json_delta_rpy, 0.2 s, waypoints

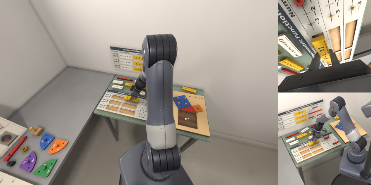R 500 -47 59, 21 36 -91, -76 64 8, 33. Base. Camera 11 120 719, 59 -28 -76, -42 -91 0

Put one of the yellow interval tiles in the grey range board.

{"arm": {"position": {"x": -0.7, "y": -0.1, "z": -9.3}, "rotation": {"roll": -0.1, "pitch": 0.0, "yaw": -0.1}, "grip": 0.00}, "base": {"forward": -0.1, "left": 0.0, "turn_left": 0.0}}
